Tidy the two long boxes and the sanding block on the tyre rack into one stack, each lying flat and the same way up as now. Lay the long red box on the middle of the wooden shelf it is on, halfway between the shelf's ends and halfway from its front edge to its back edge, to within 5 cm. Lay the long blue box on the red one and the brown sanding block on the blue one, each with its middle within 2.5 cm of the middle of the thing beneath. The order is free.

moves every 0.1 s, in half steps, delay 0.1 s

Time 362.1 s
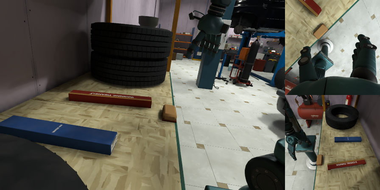C520 R563512427489596525575492566126t500424645i535574647m512574647r488574647l465574647

hold
R486508503t500503500i500496500m500496500r500496500l500496500
R466518510500498500500t500507500i500493500m500493500r500493500l500493500
R439534517501492503500t500510500i500490500m500490500r500490500l500490500
R418546521502486505500t500510499i500490499m500490499r500490499l500490499
R406552525501478507500t500509499i500490499m500490499r500490499l500490499
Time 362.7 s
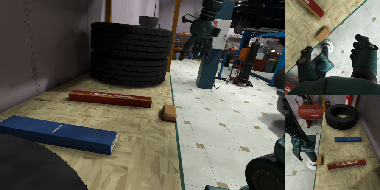C520 R553517429487596524572492569114t500432645i535565647m512565647r488565647l465565647

R403554526503472508500t500508500i500490500m500490500r500490500l500490500
R402556525504468510500t500507499i500495500m500495500r500495500l500495500
R402554525506466513500t500507499i500496500m500496500r500496500l500496500
R401554527504464512500t500499500i500498500m500498500r500498500l500498500
R403554528504464512500t500508501i500493500m500493500r500493500l500493500
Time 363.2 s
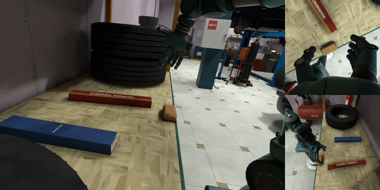C520 R528530436473594522552495585094t500442645i535554646m512554646r488554646l465554646

R403556528504466512500t500499500i500499500m500499500r500499500l500499500
R403556528506466513500t500504499
R401556527506464513500t500502499
R401558527506464513500
R403562526504466512500
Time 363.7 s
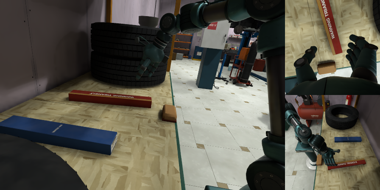C520 R502545442459590515524495597089t500444645i535552646m512552646r488552646l465552646

R406566525504468510500
R414570522503474510500
R420574518503482508500
R435568513502490505500
R453554505
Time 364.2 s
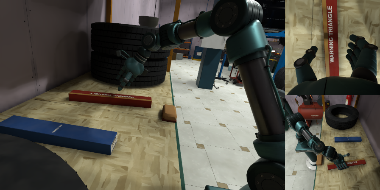C520 R479563447450586507502493600089t500445644i535552646m512552646r488552646l465552646

R475534503
hold
hold
hold
hold
R490518498t500503500i500498500m500498500r500498500l500498500
